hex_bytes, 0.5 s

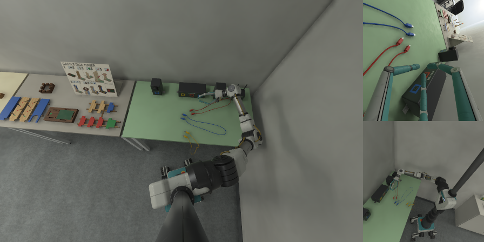R 155 991 636, -82 56 13, -24 -54 81, 24, tips 0 -18 200, 16 9 200, -16 10 200. Base. Camera 1099, 0 92 40, 100 0 0

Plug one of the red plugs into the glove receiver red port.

9747667A97EE9FC905DD7800800800800800800800800800800800800
